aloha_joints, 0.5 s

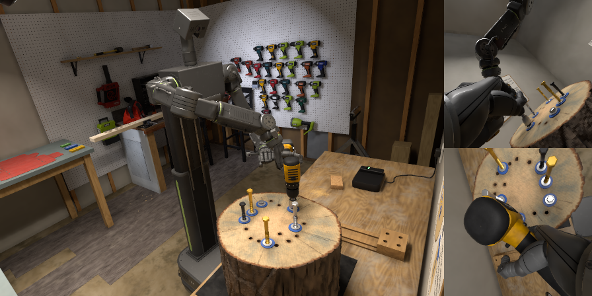R joints 91 20 -117 84 -121 48 45, 653 -42 1097, 81 44 -38, -19 -41 -89, 29, tips 29 20 94, 18 85 101, 5 37 76, -8 30 70, -24 43 68. L joints 7 21 -40 98 -49 9 69, 484 -34 1038, 55 -61 -57, -38 42 -82, 0, tips 29 -55 86, 17 -35 54, 5 -34 54, -8 -32 49, -19 -32 46. Torso joints 921. Base. Camera 1113 -817 1566, -69 61 -38, 70 71 -12
[0.114, 0.362, -0.696, 1.706, -0.854, 0.154, 1.202, 0.00, 0.029, -0.055, 0.086, 0.017, -0.035, 0.054, 0.005, -0.034, 0.054, -0.008, -0.032, 0.049, -0.019, -0.032, 0.046, 1.597, 0.344, -2.040, 1.462, -2.115, 0.830, 0.786, 0.36, 0.029, 0.020, 0.094, 0.018, 0.085, 0.101, 0.005, 0.037, 0.076, -0.008, 0.030, 0.070, -0.024, 0.043, 0.068, 0.921, 0.000, 0.000, 0.000]

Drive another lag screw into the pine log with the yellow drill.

[0.114, 0.368, -0.703, 1.713, -0.852, 0.150, 1.206, 0.00, 0.029, -0.055, 0.086, 0.017, -0.035, 0.054, 0.005, -0.034, 0.054, -0.008, -0.032, 0.050, -0.018, -0.032, 0.046, 1.609, 0.353, -2.037, 1.478, -2.068, 0.838, 0.747, 0.00, 0.027, 0.069, 0.073, 0.017, 0.037, 0.044, 0.004, 0.035, 0.048, -0.009, 0.037, 0.043, -0.018, 0.032, 0.038, 0.922, 0.000, 0.000, 0.000]
